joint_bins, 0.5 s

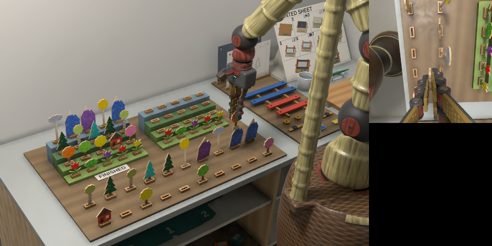R joints -29 -1 30 114 0 37 100, 400 207 185, 0 -1 -100, 94 33 0, 3. Torso joints 257. Base. Camera -1031 849 1155, 80 -26 -55, -28 -96 4

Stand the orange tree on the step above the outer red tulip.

111 172 117 75 128 148 146 0 128 128 128 128
